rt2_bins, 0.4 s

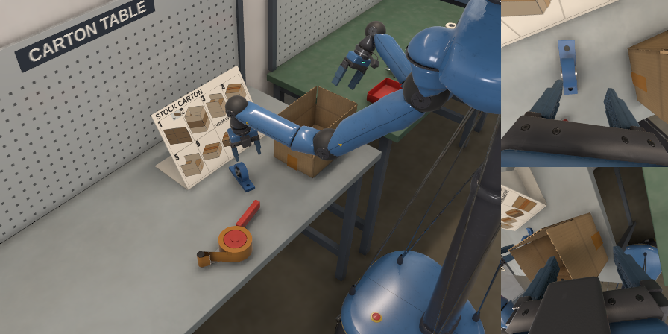R 547 -178 200, 19 48 -85, -22 -83 -52, 94. L 621 303 127, -1 -17 -99, -54 -83 15, 70. Base. Camera -327 1316 1348, 50 -54 -68, -75 -66 -2

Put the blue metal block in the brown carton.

0 130 126 133 102 104 159 0 139 141 125 158 126 163 65 128 128 128
